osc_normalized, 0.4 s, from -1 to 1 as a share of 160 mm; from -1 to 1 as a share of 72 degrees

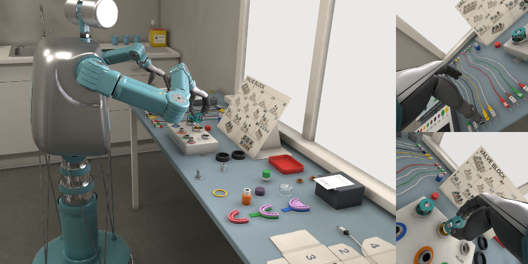R 554 -32 140, 0 0 -100, 100 8 0, 33, tips 15 21 125, 24 68 126, 7 69 126. L 464 311 165, 0 0 -100, -100 0 0, 96, tips 15 12 123, 21 -106 124, 4 -106 125. Base. Camera -110 -1646 716, 36 86 -36, 93 -37 3

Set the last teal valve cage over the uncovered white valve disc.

[0.003, -0.003, -0.096, 0.000, 0.000, 0.000, 0.62, 0.000, 0.000, 0.000, 0.000, 0.000, 0.000, 0.000, 0.000, 0.000, 0.000, 0.000, 0.000, 0.000, 0.000, 0.000, -1.00, 0.000, 0.000, 0.000, 0.000, 0.000, 0.000, 0.000, 0.000, 0.000, 0.000, 0.000, 0.000]
